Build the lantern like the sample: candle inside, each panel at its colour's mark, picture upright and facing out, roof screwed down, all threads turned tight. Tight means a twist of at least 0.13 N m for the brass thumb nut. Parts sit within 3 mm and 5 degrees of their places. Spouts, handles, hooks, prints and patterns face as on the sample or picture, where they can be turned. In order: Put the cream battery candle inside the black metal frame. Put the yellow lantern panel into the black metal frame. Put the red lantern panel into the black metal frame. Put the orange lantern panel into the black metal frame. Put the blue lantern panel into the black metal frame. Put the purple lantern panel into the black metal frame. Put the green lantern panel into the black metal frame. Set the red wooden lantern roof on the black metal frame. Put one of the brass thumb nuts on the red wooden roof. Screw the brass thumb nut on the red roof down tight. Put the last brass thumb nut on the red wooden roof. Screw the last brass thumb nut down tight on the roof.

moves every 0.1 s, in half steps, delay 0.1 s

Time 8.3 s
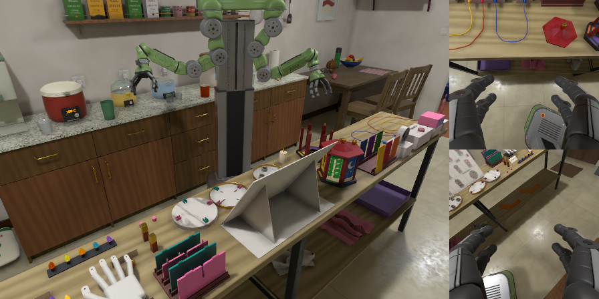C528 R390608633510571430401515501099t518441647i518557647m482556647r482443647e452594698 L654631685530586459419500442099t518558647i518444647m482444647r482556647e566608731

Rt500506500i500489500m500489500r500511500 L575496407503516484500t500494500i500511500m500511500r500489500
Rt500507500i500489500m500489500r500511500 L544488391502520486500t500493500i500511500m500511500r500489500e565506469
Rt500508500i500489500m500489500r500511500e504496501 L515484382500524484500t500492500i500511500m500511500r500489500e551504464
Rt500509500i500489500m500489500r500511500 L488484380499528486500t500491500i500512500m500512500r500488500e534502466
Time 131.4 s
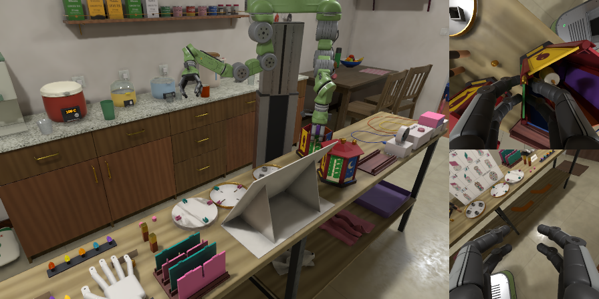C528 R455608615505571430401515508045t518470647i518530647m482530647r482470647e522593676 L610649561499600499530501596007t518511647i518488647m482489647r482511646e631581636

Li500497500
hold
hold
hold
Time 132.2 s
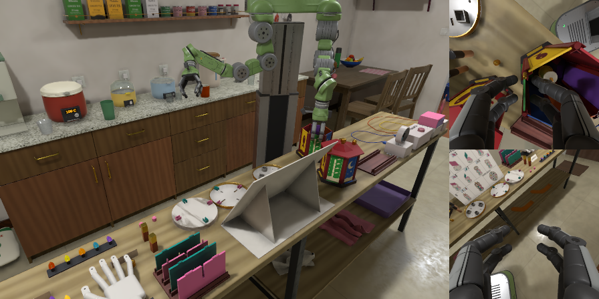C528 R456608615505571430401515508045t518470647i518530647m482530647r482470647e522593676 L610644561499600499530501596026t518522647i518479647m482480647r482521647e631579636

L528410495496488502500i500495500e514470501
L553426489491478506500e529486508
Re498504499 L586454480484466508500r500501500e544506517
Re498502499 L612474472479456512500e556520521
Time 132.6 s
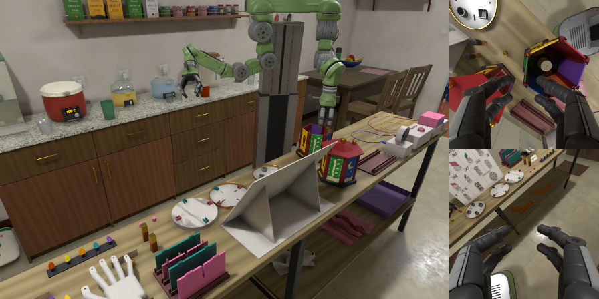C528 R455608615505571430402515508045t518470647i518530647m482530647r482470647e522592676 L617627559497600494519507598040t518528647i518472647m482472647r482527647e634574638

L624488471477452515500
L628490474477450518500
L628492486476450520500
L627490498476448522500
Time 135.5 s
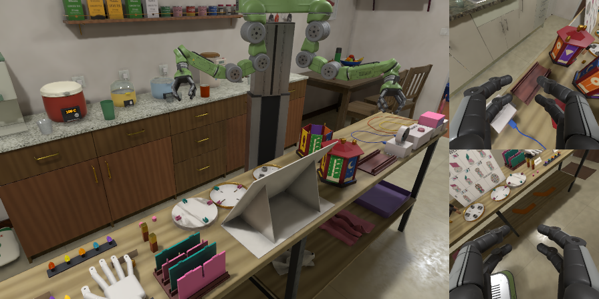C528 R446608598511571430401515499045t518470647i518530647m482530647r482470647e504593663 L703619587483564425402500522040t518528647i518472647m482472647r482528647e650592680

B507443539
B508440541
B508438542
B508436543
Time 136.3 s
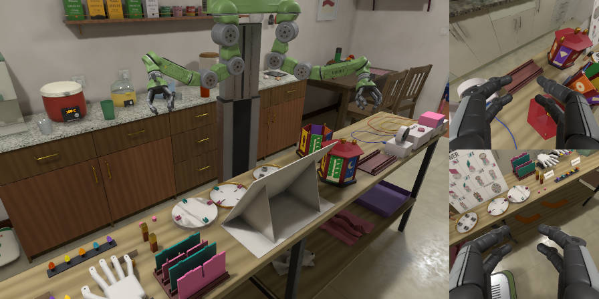C528 R430608550527571435404515477045t518470647i518530647m482530647r482470647e474593629 L682618597501564423400500499040t518528647i518472647m482472647r482528647e613592677

B507442540
B507445537
B506450534
B505455530
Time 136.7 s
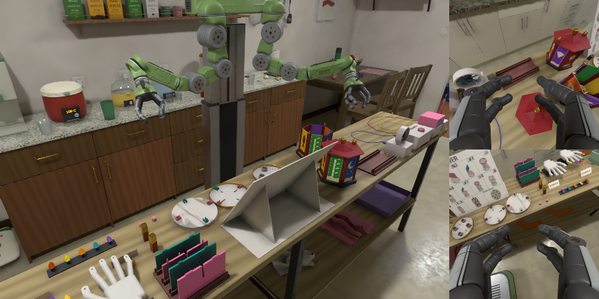C528 R426608524535571438407515465045t518470647i518530647m482530647r482470647e460593608 L670618601510564424401500487040t518528647i518472647m482472647r482528647e592592672

B504461526
B503468522
L503500505 B502475518
B502482513
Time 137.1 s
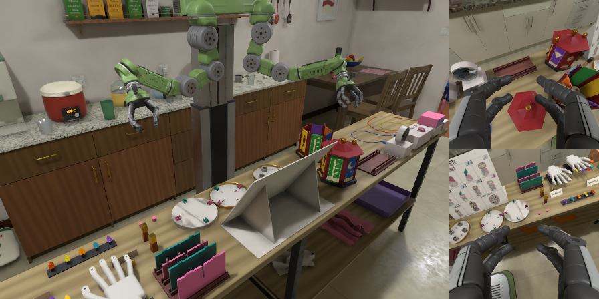C528 R425608505540571442411515458045t518470647i518530647m482530647r482470647e451593591 L662618603516564425402501479040t518528647i518472647m482472647r482528647e577592666

B501490507
hold
hold
hold
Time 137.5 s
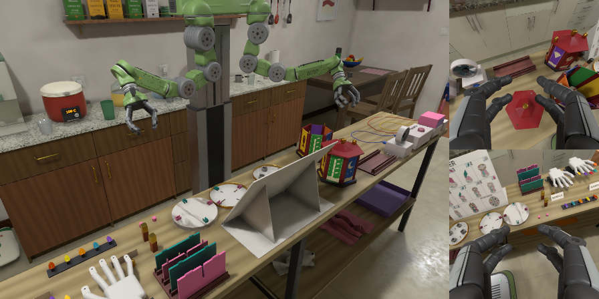C528 R425608501541571442411515456045t518470647i518530647m482530647r482470647e450593588 L660619603518564426403500477040t518528647i518472647m482472647r482528647e575592666

hold
hold
hold
L496512500
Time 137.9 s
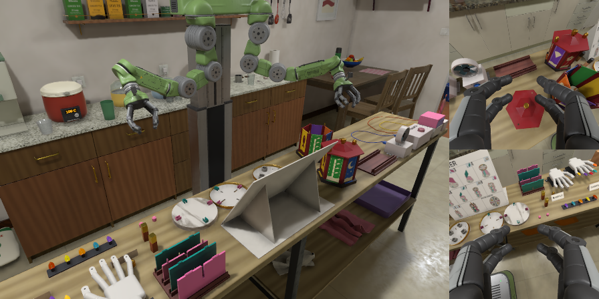C528 R425608502541571442411515456045t518470647i518530647m482530647r482470647e450593588 L661619604518564425403500477040t518528647i518472647m482472647r482528647e575592666

L496532502
L496564502
L497588499500502500500
L495608498
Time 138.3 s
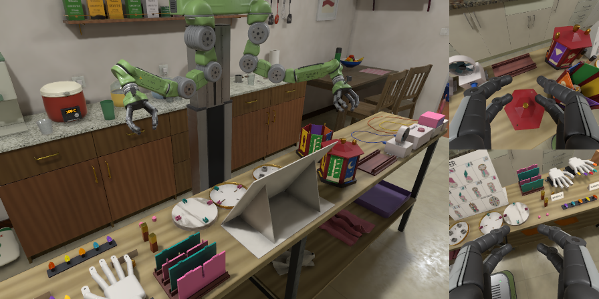C528 R425608502541571442411515456045t518470647i518530647m482530647r482470647e450593588 L660625603518564426403500477040t518528647i518472647m482472647r482528647e574594666

L494610496500502500500
L492596497
L495570498
L496542500499500498500
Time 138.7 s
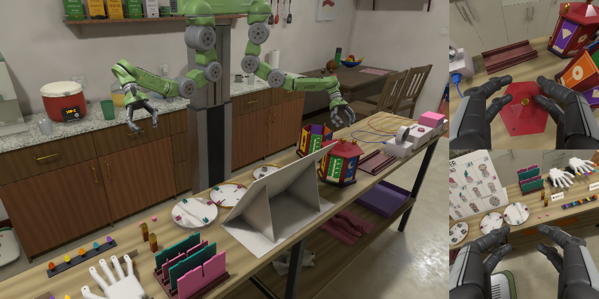C528 R425608502541571442411515456045t518470647i518530647m482530647r482470647e450593588 L659647602516564425402500479040t518528647i518472647m482472647r482528647e574600665

L498518501
L499504503500500500500
hold
hold
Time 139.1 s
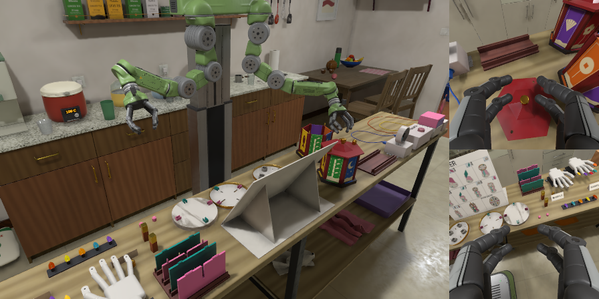C528 R425608502541571442411515456045t518470647i518530647m482530647r482470647e450593588 L659653602516564425402500479040t518528647i518472647m482472647r482528647e574602665

hold
hold
hold
L498498501
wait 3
L498510496t500498500i500501500m500502500r500499500
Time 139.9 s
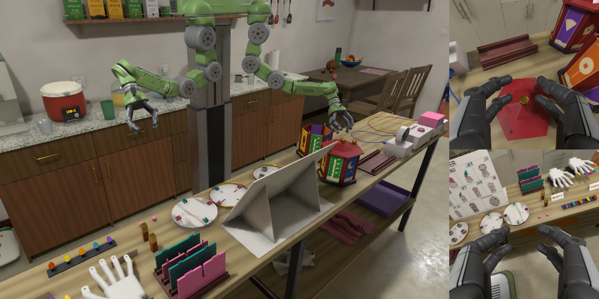C528 R425608502541571442411515456045t518470647i518530647m482530647r482470647e450593588 L659653602516564425402500479040t518528647i518472647m482472647r482528647e574602665

L499520492t500494498i500507498m500508498r500493498
L500538494t500497500i500503500m500503500r500498500
L499548498t500497499i500504499m500504499r500496499
L498544501t500493498i500510497m500510497r500490497
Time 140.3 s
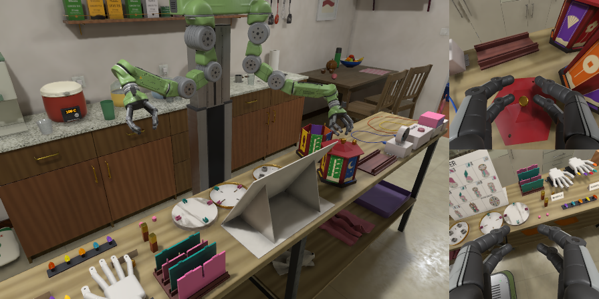C528 R425608502541571442411515456045t518470647i518530647m482530647r482470647e450593588 L659658600516564425402500479032t518524646i518476646m482476646r482524646e575603665

L499530503t500499500i500502500m500502500r500499500
L499514503t500502501i500497501m500497501r500503501
L499504503i500494502r500505502
hold
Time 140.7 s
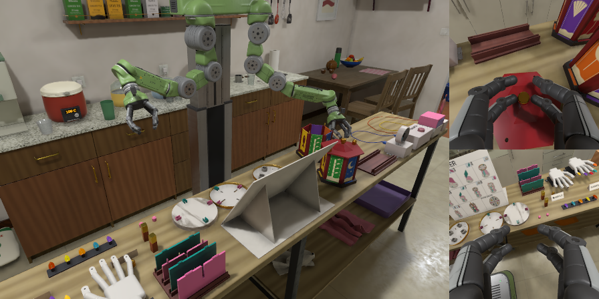C528 R425608502541571442411515456045t518470647i518530647m482530647r482470647e450593588 L658665600516564425402500479027t518522646i518480646m482479646r482521645e576605664

hold
Lm500503501r500497501
Lm500505500r500495500
Lm500505500r500495500
Lm500506499r500494499
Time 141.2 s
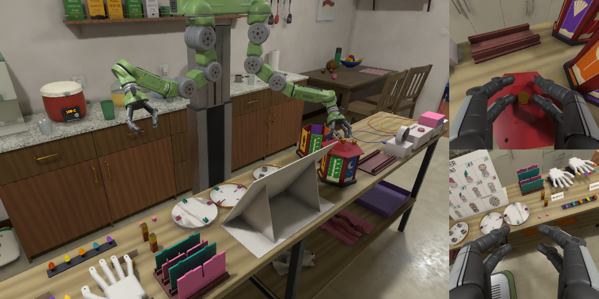C528 R425608502541571442411515456045t518470647i518530647m482530647r482470647e450593588 L658665600516564425402500479032t518524646i518476646m482478647r482521647e576605664

Lm500506499r500494499
Lm500506499r500494499
Lm500506499r500494499
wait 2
R512502497500496500500t500495500i500505500m500505500r500495500 L499486503
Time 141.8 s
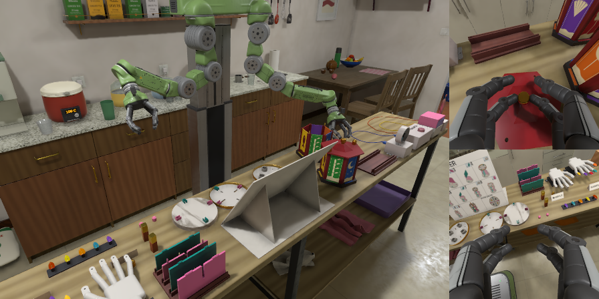C528 R425608502541571442411515456045t518470647i518530647m482530647r482470647e450593588 L658665600516564425402500479032t518524646i518476646m482483647r482517647e576605664

R531504491500490500500t500489500i500511500m500511500r500489500 L499468503
R559510481498482501500t500485500i500516500m500515500r500484500 L501436502
R582516472497476499500t500487500i500513500m500513500r500487500 L500410500
R602520468496470500500 L500390500
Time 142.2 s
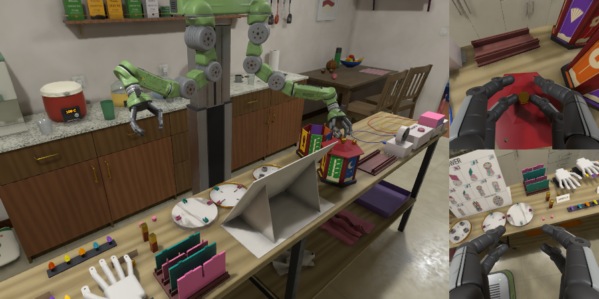C528 R434610499545571446416514448069t518457647i518542647m482542647r482458647e453594587 L658656600516564425402500479032t518524646i518476646m482483647r482517647e574602665

R612520468496468500500 L498382501500502500500
R616522472495466498500 L496382502
R619520478494466496500i500501500r500499500 L493388499500504500500
R620520486495466498500 L476410489501510502500
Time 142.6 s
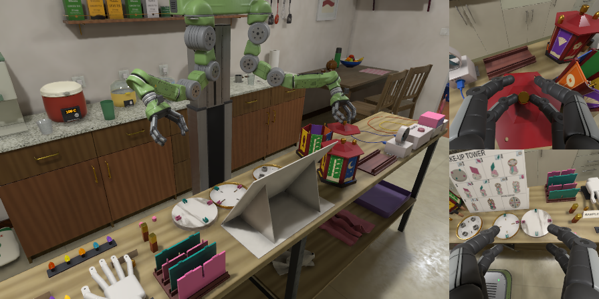C528 R455614493556569455428513432079t518452647i518547647m482547647r482453647e457595585 L658635600516565425402501479032t518524646i518476646m482483647r482517647e573597665

R619518493495468498500 L457434475503518501500
R620518501494468496500e527516493 L431464460504530500500
R621518508494468496500e528516495 L411484449504538500500
R620518517497468497500e529512496 L400496443503542501500
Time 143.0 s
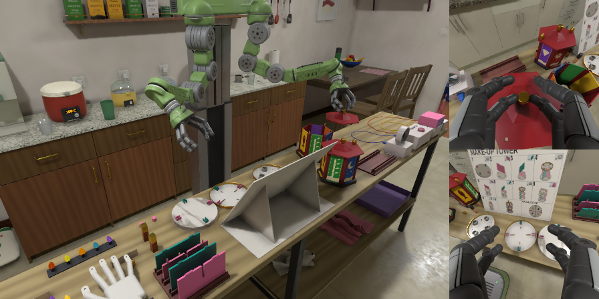C528 R481618491566567467447511416080t518452647i518548647m482547647r482453647e462597582 L650621595507566426400501491032t518524646i518476646m482483647r482517647e572592664

R618516522497468497500e527508497 L399496441499542503500
R617518531496466495500e527512497 L400500443497542503500e496496491
R618518537496466495500 L403500445494542502500
R614516543496468495500 L418500454494534502500
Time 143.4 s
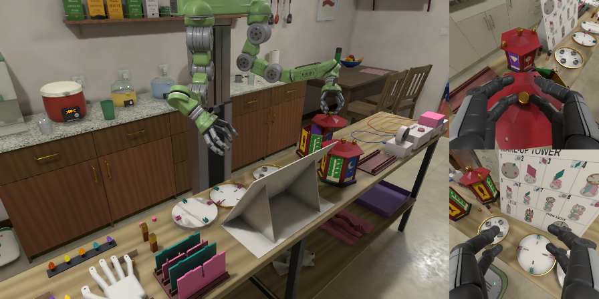C528 R507622495573565482468509406080t518452647i518548647m482547647r482453647e468600582 L628621582485567427402500520032t518524646i518476646m482483647r482517647e569592661

R612516550496468495500 L438500467494526502500
R609516558496468495500 L464498481496516502500
R607516563496468495500 L481498491498508501500
R603516569496468495500 L493498499498504501500
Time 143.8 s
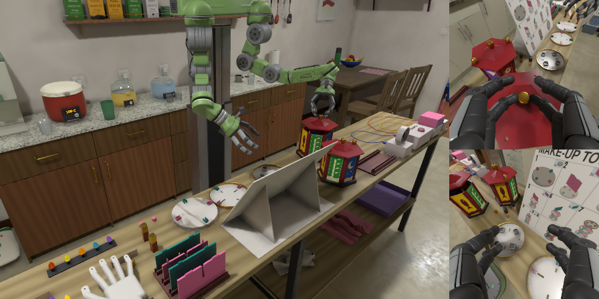C528 R531626506577563497491507401080t518452647i518548647m482547647r482453647e474602583 L615621575471565429408500538032t518524646i518476646m482483647r482517647e568592659

R597516574496470495500
R593516580498470494500
R586514585498468496500
R582514591498468496500
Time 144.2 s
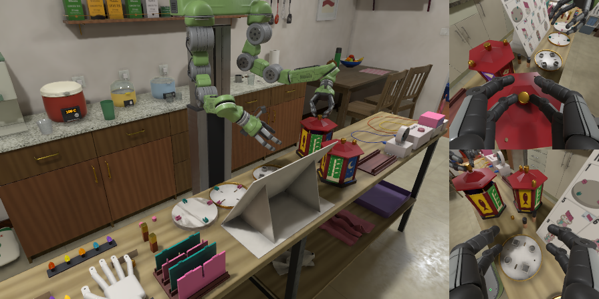C528 R555630523578561515516504401080t518452647i518548647m482547647r482453647e480604586 L614621574469564430408500540032t518524646i518476646m482483647r482517647e568591658

R579514595498468494500
R574516599498468494500
R569514597500470494500
R554510581500476494500
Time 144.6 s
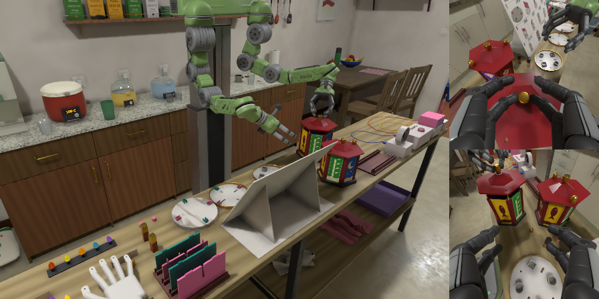C528 R571633544574560532539501408080t518452647i518548647m482547647r482453647e484605589 L614621574469564430408500540032t518524646i518476646m482483647r482517647e568591658

R540506563500482494500
R523504538500488496500
R509502516
R500498504
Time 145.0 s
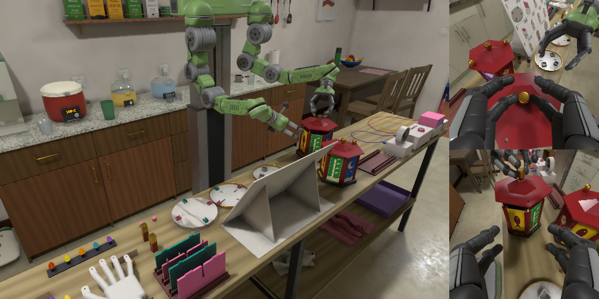C528 R579635555572557540549500413080t518452647i518548647m482547647r482453647e485605590 L614621574469564430408500540032t518524646i518476646m482483647r482517647e568591658

R496498502500500500500
hold
R498498501
hold
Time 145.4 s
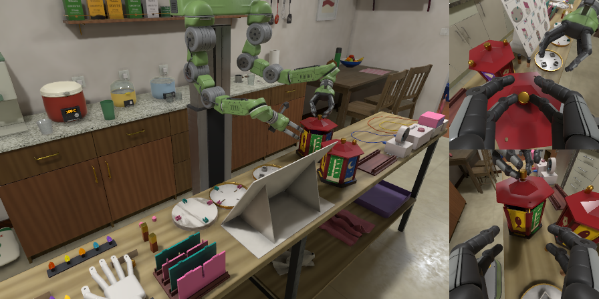C528 R579635555571557540549500413080t518452647i518548647m482547647r482453647e485605590 L614621574469564430408500540032t518524646i518476646m482483647r482517647e568591658

hold
hold
hold
hold
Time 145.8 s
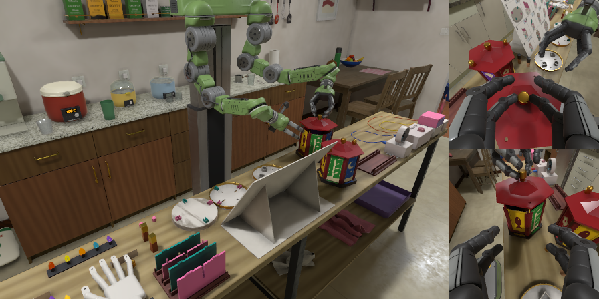C528 R579635555571557540549500413080t518452647i518548647m482547647r482453647e486605590 L614621574469564430408500540032t518524646i518476646m482483647r482517647e568591658

L496504502500498500500
L494510502500496500500
L493510505499496498500
L495504504
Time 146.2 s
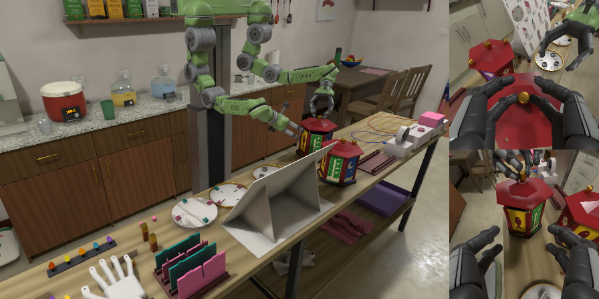C528 R579635555571557540549500413080t518452647i518548647m482547647r482453647e486605590 L614622574470564429408500539032t518524646i518476646m482483647r482517647e567592659

L496500502498498501500
hold
hold
hold
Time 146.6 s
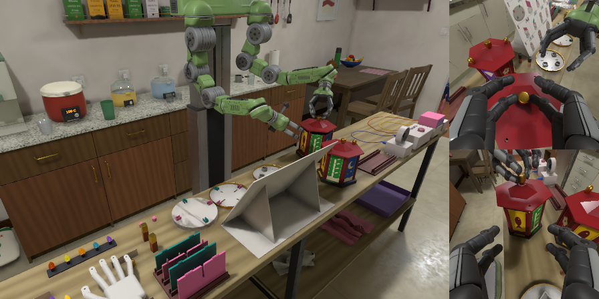C528 R579635555571557540549500413080t518452647i518548647m482547647r482453647e486605590 L613623575471563428407500537032t518524646i518476646m482483647r482517647e566593660

hold
hold
hold
hold
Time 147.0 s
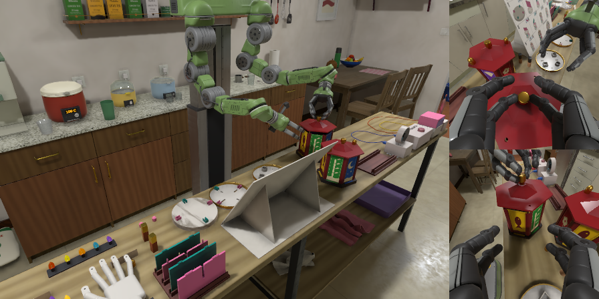C528 R579635555571557540549500413080t518452647i518548647m482547647r482453647e486605590 L614623575471563428407500537032t518524646i518476646m482483647r482517647e566593660

L497500503
L497504503
L499506503498500501500
L498506501
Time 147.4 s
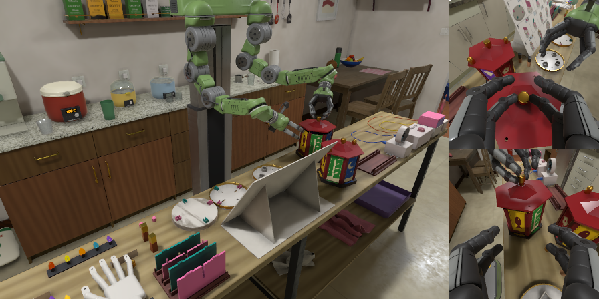C528 R579635555571557540549500413080t518452647i518548647m482547647r482453647e486605590 L613624575471563428407500537032t518524646i518476646m482483647r482517647e566593660

L498510501
L498512501
L499514503
L497514503
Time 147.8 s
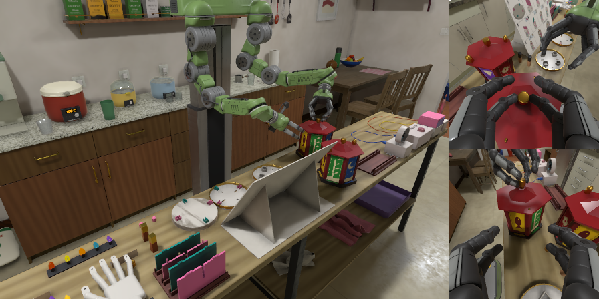C528 R579635555571557540549500413080t518452647i518548647m482547647r482453647e486605590 L613626575471563428407500537032t518524646i518476646m482483647r482517647e566594660

hold
hold
L498500501
hold
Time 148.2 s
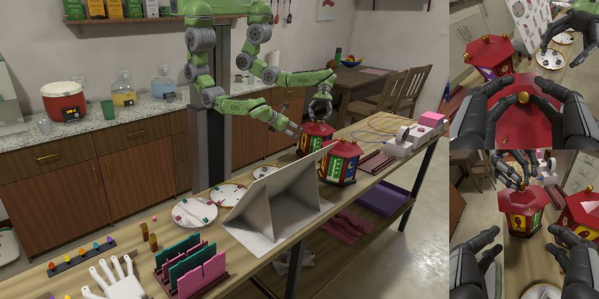C528 R579635555571557540549500413080t518452647i518548647m482547647r482453647e486605590 L613628575471563428407500537032t518524646i518476646m482482647r482517647e566595660

Lm500504499r500496499
Lm500501500r500499500
Lm500499500r500501500
Lt500502500i500498500m500499500r500501500
Lt500503500i500497500m500498500r500502500
Lt500503500i500496500m500497500r500503500
Lt500506500i500494500m500493500r500507500
Lt500504500i500496500m500490499r500510499
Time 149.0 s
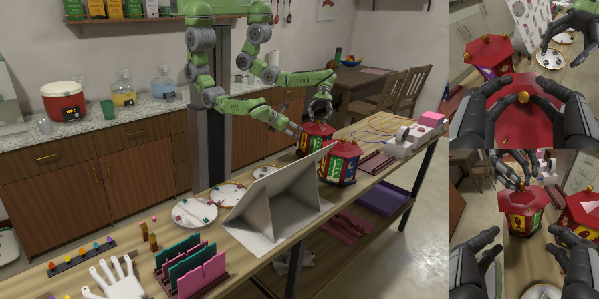C528 R579635555571557540549500413080t518452647i518548647m482547647r482453647e486605590 L613628575471563428407500537040t518528647i518472646m482479647r482521647e566595660

Lt500501500i500499500
Lr500505500
Lm500498500
hold
hold
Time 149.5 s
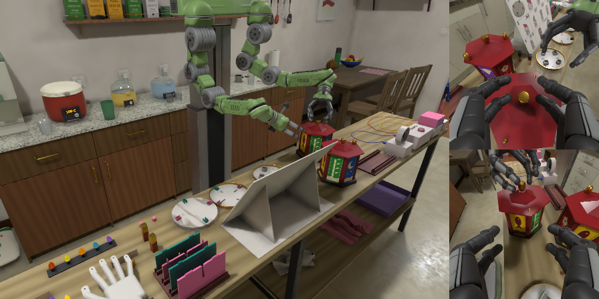C528 R579635555571557540549500413080t518452647i518548647m482547647r482453647e486605590 L613628575471563428407500537043t518529647i518471647m482471646r482529647e566595660

R488498498 L498484501t500495500i500505500m500505500r500495500
R474494494 L497468499500502496500
R451490488 L496454486503510481500t500495500i500505500m500505500r500495500
R432486483 L495450474506522467500i500504499m500504499r500496499
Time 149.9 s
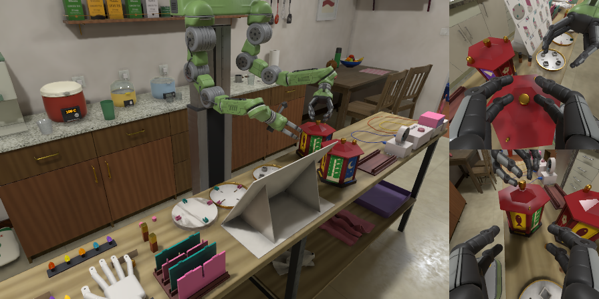C528 R574634554572557540549500413080t518452647i518548647m482547647r482452647e483605591 L614623574473565429408505540033t518524647i518475646m482475646r482524647e566593659

R418484476 L495458457508534451500t500493498i500510497m500510497r500489497
R413482474 L495474448510542441500t500498500i500502500m500502500r500497500
R425486477 L496486443513546438500t500501501i500498501m500498501r500502501
R445490484 L496494443515550439500t500503501
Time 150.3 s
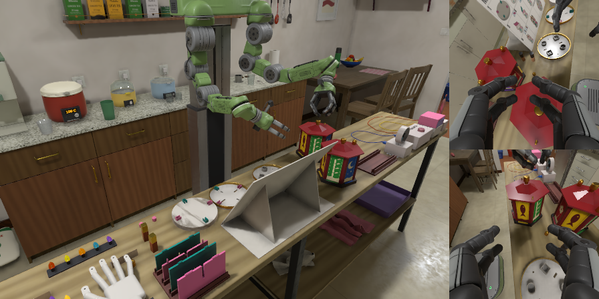C528 R559631549572557540549500413080t518452647i518548647m482547647r482452647e479604592 L613617565480577439427530561024t518520646i518480645m482480645r482519646e569590653

R468494492 L494496444516554441500
R486496497 L492496445520554444500
L486496447523556447500
L482496451525558450500
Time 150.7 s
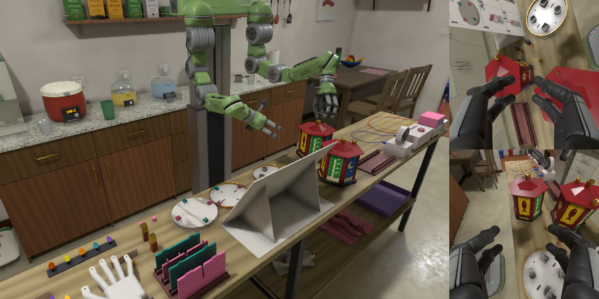C528 R553630547571557540549500413080t518452647i518548647m482547647r482452647e478603593 L612617552496591458479541589030t518523647i518477646m482477646r482522647e571587637

L472496455526560454500
R497498503 L467498458530560457500
L460504463531560461500
L457514466531558465500
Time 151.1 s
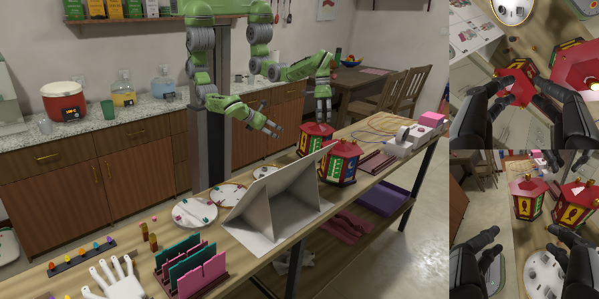C528 R553630547571557540549500413080t518452647i518548647m482547647r482452647e477603593 L606618543511596476531519593030t518523647i518477646m482477646r482522647e568583624

L463536474526546474500
L476556484519532483500
L489576494511516491500
Re502510495 L498584501e497516497
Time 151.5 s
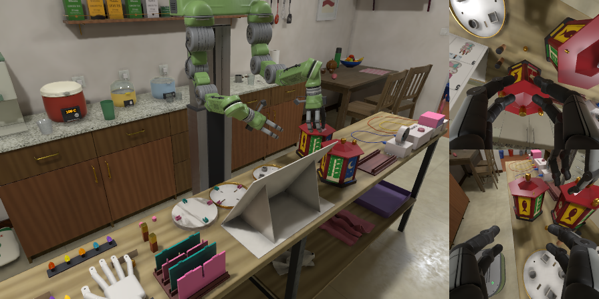C528 R553630547571557540549500413080t518452647i518548647m482547647r482452647e477603593 L601627539520597487554500584030t518523647i518477646m482477646r482522647e565583619

L500590504
L500592504
L499592503
L499588503
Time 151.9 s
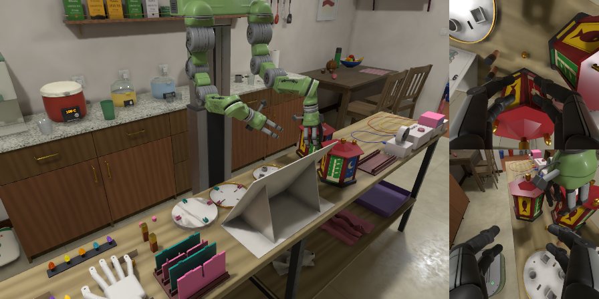C528 R553630547571557540549500413080t518452647i518548647m482547647r482452647e478604593 L601646539520597488555499584030t518523647i518477646m482477646r482522647e564589620

L499578503
L499564503
L500542504
L500520504
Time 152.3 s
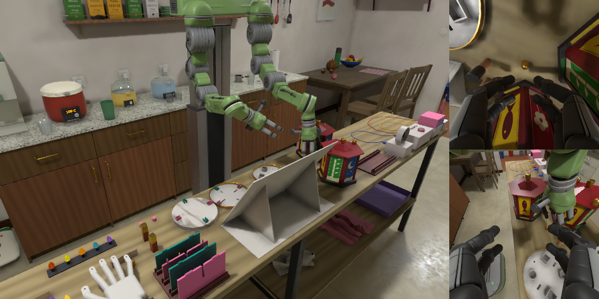C528 R553630547571557540549500413080t518452647i518548647m482547647r482452647e478604593 L601662539520597488555499584030t518523647i518477646m482477646r482522647e564594620

hold
hold
hold
L499508503t500499500i500502500m500501500r500498500
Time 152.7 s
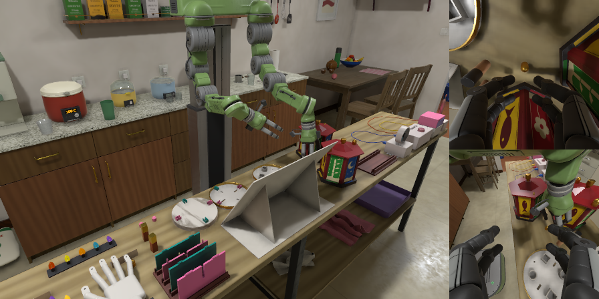C528 R553630547571557540549500413080t518452647i518548647m482547647r482452647e478604593 L601663539521597487555499584030t518523647i518477646m482477646r482522647e564594620

L499522503t500494498i500508498m500508498r500491497
L499536503t500498500i500502500m500502500r500498500
L501544502498502501500t500494499i500508498m500508498r500492498
L500540504t500502501i500498501m500498501r500504501
